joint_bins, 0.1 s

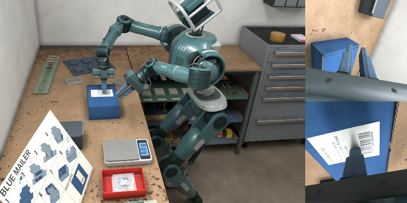R joints 104 20 -110 85 113 -61 -28, 507 -9 90, 3 30 -95, -100 7 0, 0. L joints 120 56 -118 136 50 -67 -3, 465 185 172, 74 -6 -67, 67 -5 74, 14. Torso joints 315. Base. Camera 749 1500 913, -28 -82 -50, -96 29 6

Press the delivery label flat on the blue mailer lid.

131 130 130 132 129 126 131 0 128 128 128 128 128 128 128 32 128 128 128 128
